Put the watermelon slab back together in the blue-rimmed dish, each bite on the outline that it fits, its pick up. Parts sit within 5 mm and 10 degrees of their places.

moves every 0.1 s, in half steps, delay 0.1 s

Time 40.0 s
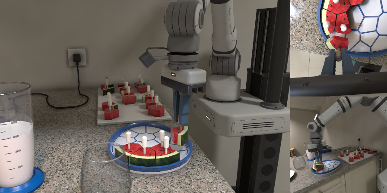C516 R519558394500600501455499589011e558462469

hold
R500498502498500500500
hold
hold
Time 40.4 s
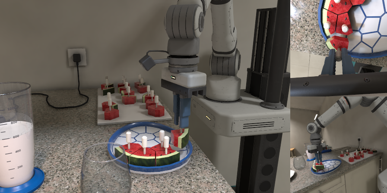C516 R519559393500600500455500589011e558462469

R500506500
R500514500
R498524500
R498530498
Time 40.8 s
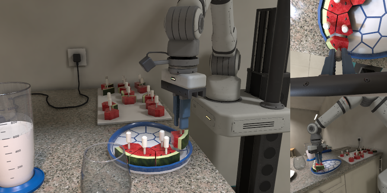C516 R519561393500600500455500589011e557463468

R496530499
R498524498
R498514500
R500508500
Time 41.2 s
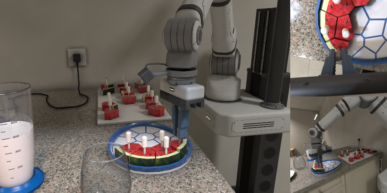C516 R519567393500600500455500589011e556465466

R500504500
R500502500500500500511
hold
hold
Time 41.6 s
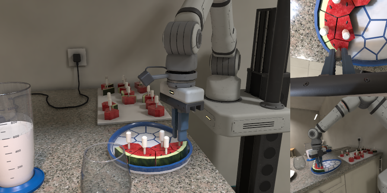C516 R518567393500600500455500589011e556465466

hold
hold
hold
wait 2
R500466500
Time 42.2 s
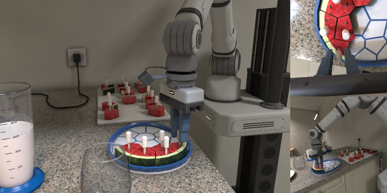C516 R518567393500600500455500589022e556465466

R499436506500502500500
R491434537500506500500
R481456573500512500506
R472476596500520500500
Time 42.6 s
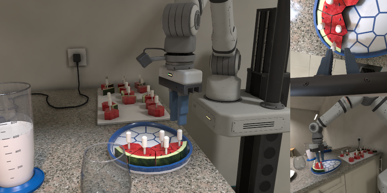C516 R516556400500600500459500591022e558459474

R471490606500526500500
R469500611502532500500
R470500613502536500500
R468500613502538500500
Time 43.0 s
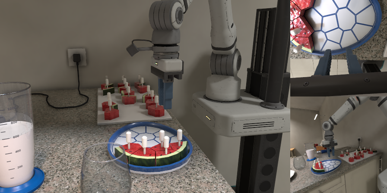C516 R511555420500600500477500597028e558453485

R470500613500538500500
R469500611500538500500
R469498611502538500500
R467498611502536500500
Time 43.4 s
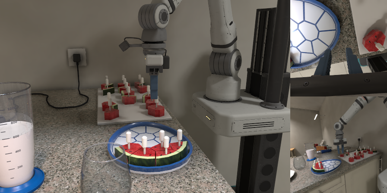C516 R504555447501600500508500600028e561447501

R467500611502536500500
R469500611502538500500
R469500611502538502500
R467500611500538502500
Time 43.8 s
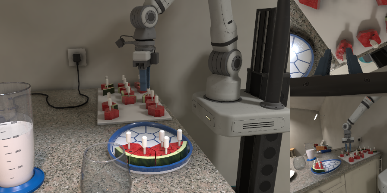C516 R498555470501600500535500594028e563444511

R468498613500538500500
R468498613502538500500
R467500611502536500500
R467500611502536500500
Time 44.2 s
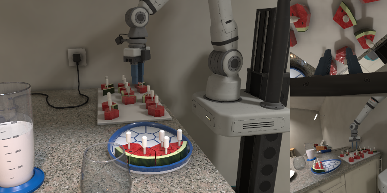C516 R491555494501600499559500581028e564443518

R468500613502538500500
R468500613502538502500
R468500613502536502500
R467500611502536500500
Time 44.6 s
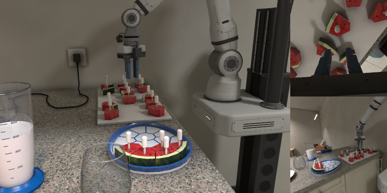C516 R485555517501600499578500562028e561443523

R465500611502538500500
R466502613502536500500
R468502613502532500500
R469506607502524500500
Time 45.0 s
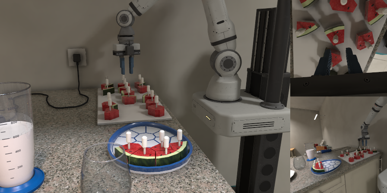C516 R479555540501600499592499540028e555445529

R472508596502518500500
R477512571
R485512544
R492508519502500502500
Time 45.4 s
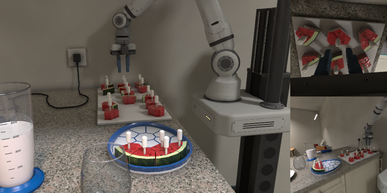C516 R474558556501600500595499532028e549448535

R497502506
hold
R500500500500500500500
R500502500
R500514500
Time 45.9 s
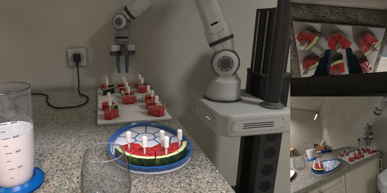C516 R474558557501600500595499532028e549448535

R500528500
R500538500
R500538500500500500481
R502526500
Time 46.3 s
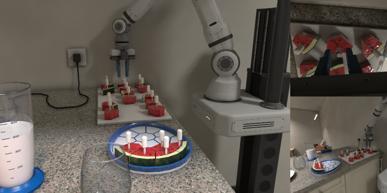C516 R474565557501600500595499532028e545450536

R502512500
R500502500
hold
hold
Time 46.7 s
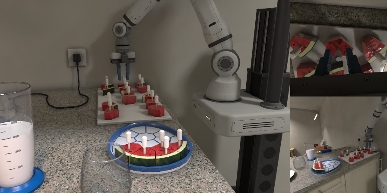C516 R474567557501600500595499532028e544450536

hold
hold
hold
R500474500
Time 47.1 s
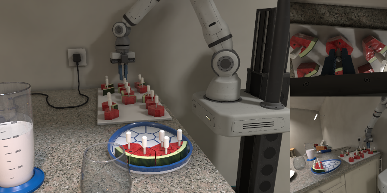C516 R474567557501600500595499532011e544450536

R502448498500500500497
R504418487500498500500
R506408469
R512428436500496500500
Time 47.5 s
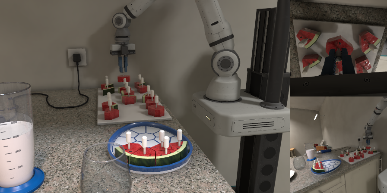C516 R475552554501600500594499533011e552446533

R518462405500492500500
R521486389498490500500
R520496385498490500500
R522500384500492500500
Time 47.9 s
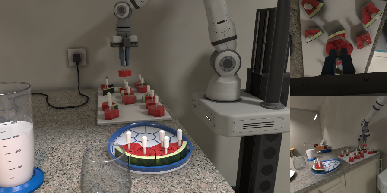C516 R479547532500600500592500539011e560444527

R522500384500490500500
R522500384498490498500
R520502385498490498500
R520502385498490500500
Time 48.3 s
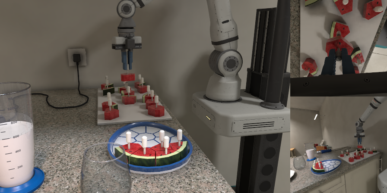C516 R483547508501600501589499545011e563443521

R522500382500490500500
R522500384500490500500
R520502385498490500500
R520502385498490500500
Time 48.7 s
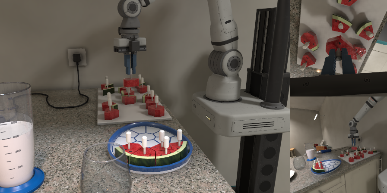C516 R487547484500600501586499551011e563444515

R520500385498490498500
R520500383498490498500
R520502383500490500500
R522502382500490500500
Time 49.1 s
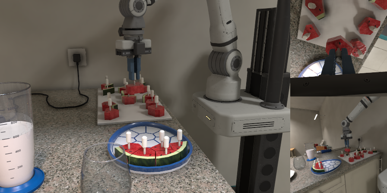C516 R491547463500600501582499557011e560445509

R522500384498490500500
R520500385498490500500
R520500385500490500500
R520504385500490500500
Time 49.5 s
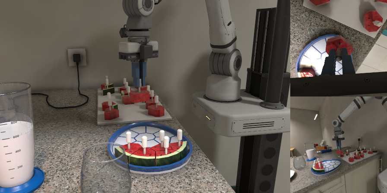C516 R496547436500600502578499563011e556450495

R520506385498490500500
R520512387498492500500
R521520389498492500500
R518532399500494500500
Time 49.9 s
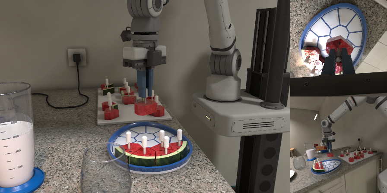C516 R499548415500600502574499567011e553455484

R516542413500496500500
R509544444
R505538475498498500500
R501520494
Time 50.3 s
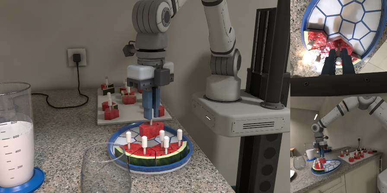C516 R502558399499600502572499569011e550464470

R500506500
hold
hold
hold
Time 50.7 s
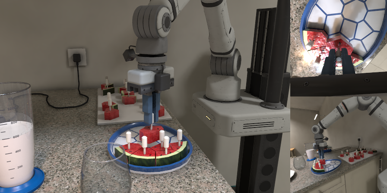C516 R502559399499600501572500570011e550465470

hold
R500506500
R500514500
R500524500
R500530498
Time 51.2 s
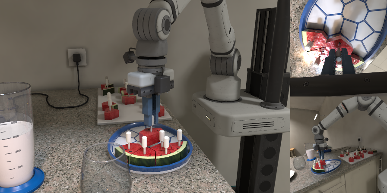C516 R502562399499600501572500570011e549465470

R501528496
R500524496
R500516498
R500510500
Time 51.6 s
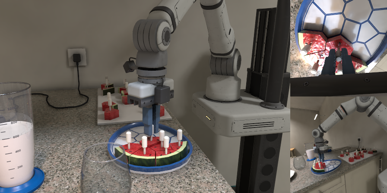C516 R502567399499600501572499570011e548467468

hold
R500502500500500500511
R500502500
hold
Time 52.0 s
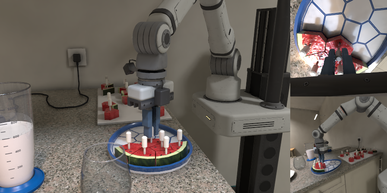C516 R502568398500600501572499570021e548468467

hold
hold
R500498500
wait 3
R500470500
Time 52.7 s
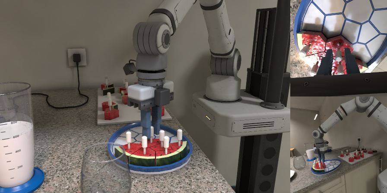C516 R502567398499600501572499570022e548468467

R499442506
R493438539
R485458576500502498506
R480476601
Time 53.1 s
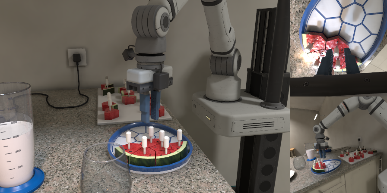C516 R500557406500600501572499569025e550461475

R481486607
R481494607
R481498607
R479500607
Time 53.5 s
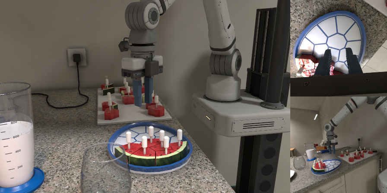C516 R496555429500600501572499569028e552453489

R479498607
R479498607
R481500607
R481500605
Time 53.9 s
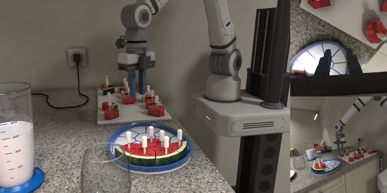C516 R492555451501600500572499569028e555449501

R479500607
R479500607500502500500
R481500607
R481502607
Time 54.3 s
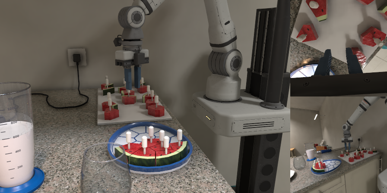C516 R488555474501600500573500568028e557446510

R479504605
R478506599
R483508589
R488510564
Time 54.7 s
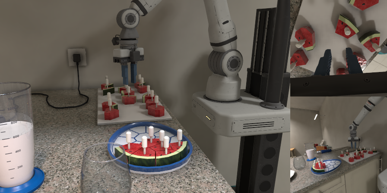C516 R484556495501600500573500568028e557445517

R493512539
R496508519
hold
R500500500
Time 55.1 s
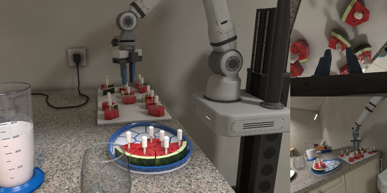C516 R483558500501600500573499569028e556445518

hold
R500502500
R500514500
R500528500
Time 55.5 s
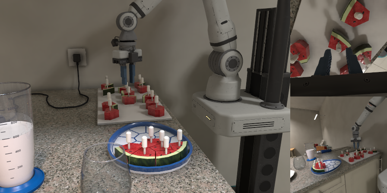C516 R483558500501600500573499568028e556445518

R500538500
R500538500500500500481
R502526500
R500512500
